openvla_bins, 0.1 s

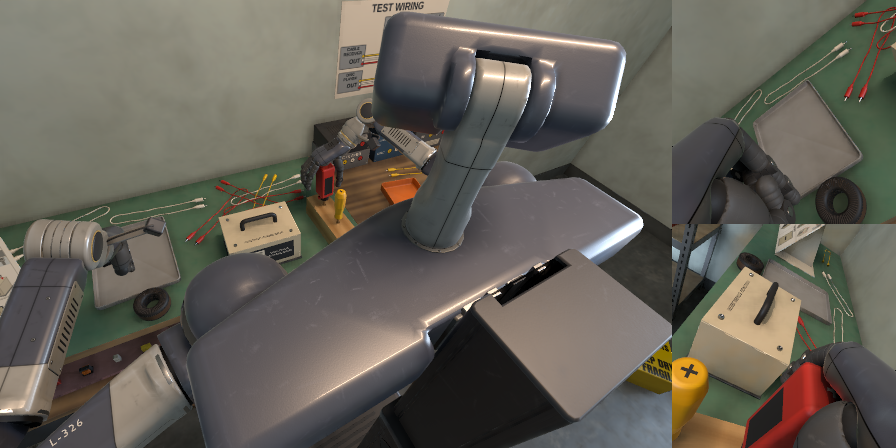R -37 -117 964, -15 77 62, -93 11 -35, 79, tips 15 0 125, 21 94 126, 4 94 126, -13 94 121, -27 93 108. L -413 87 653, -8 68 73, 48 67 -57, 0, tips 21 -44 80, 18 -48 125, 6 -43 74, -10 -40 66, -22 -39 59. Base. Camera 789, 8 -68 -73

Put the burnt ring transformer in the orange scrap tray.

129 119 119 128 128 128 209 128 128 128 128 128 128 128 128 128 128 128 128 128 128 128 128 128 128 128 128 128 0 128 128 128 128 128 128 128 128 128 128 128 128 128 128 128 128 128 128
